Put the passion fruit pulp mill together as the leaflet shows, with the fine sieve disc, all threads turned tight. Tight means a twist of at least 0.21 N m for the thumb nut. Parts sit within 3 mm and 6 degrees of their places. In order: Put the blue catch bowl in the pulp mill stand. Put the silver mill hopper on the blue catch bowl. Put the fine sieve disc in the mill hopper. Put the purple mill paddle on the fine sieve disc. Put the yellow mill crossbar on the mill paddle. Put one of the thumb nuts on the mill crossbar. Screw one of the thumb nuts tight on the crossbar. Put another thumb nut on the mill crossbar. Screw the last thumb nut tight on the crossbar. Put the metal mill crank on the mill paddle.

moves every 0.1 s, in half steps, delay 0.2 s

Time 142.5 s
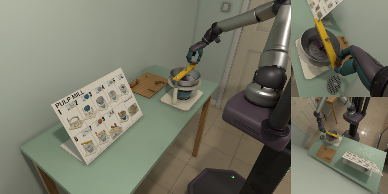C534 R579627541500600500400500494023t514527626i524565627m507566626r490540566l479539559e656534485

R501500499500502500500t503527491i498488496m499489495r500500497l501500497
R501498499500516500500t503528490i498486496m500488495l501500497
R501498499500530500500t503529489i498485495m500487495r500500497l501500498
R500498497500542500500t503528489r500500497l500500498
R501498499500546500500t504527490i497486495l500500498
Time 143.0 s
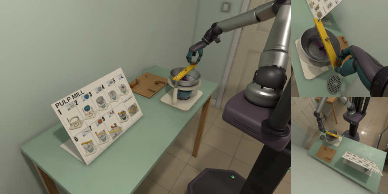C534 R579627540500600500400500498021t515529624i524564626m506565625r491540563l479539556e656533484

R501498499500548500500t505526491i497488496r500500497l500500498
R501498499501548501500
R503498500501550501500t509524492i498489497m499487495r499501497l500501498
R501498501501550499500t511523492i498490497l500501498
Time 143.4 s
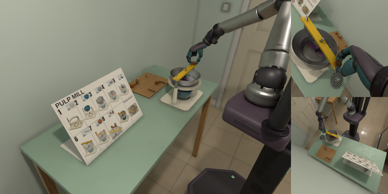C534 R579627540500600499402500521020t510529624i524563625m507566626r491540560l479539554e653529480

R501498501501550499500t512522493i497491497m499487495
R501498501501546499500t513521493m499488495r500501499l500501499
R503498503500534500500t514520494i497492497
Rr500501499l500501499
